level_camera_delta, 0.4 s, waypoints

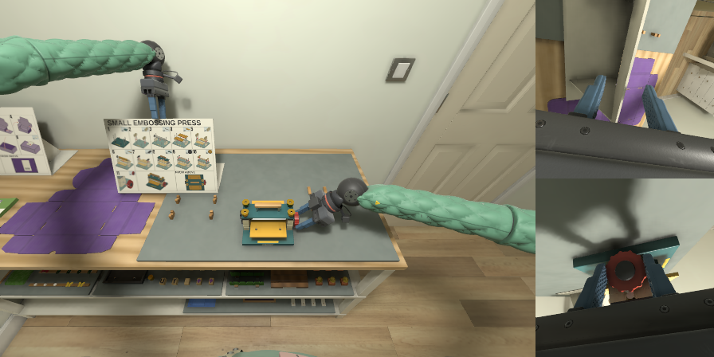R 110 619 413, -70 71 0, 0 0 -100, 49. L -417 389 729, 0 87 -50, -1 -50 -87, 50. Base. Camera 674, 0 71 71, 100 0 0

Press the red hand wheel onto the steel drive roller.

R499499500500500500488 L499528482500500500500 B500500500
